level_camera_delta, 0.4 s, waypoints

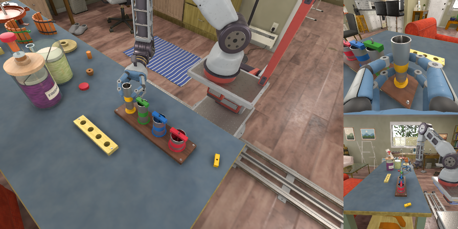R -136 526 525, -17 29 -94, -99 -3 17, 24, tips 19 -19 146, 18 21 147, -18 20 146, -18 -20 146. Camera 623, 5 77 64, 100 -6 0

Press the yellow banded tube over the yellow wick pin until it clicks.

R501504501500500500485t500527487i500461479m500463480r500536480
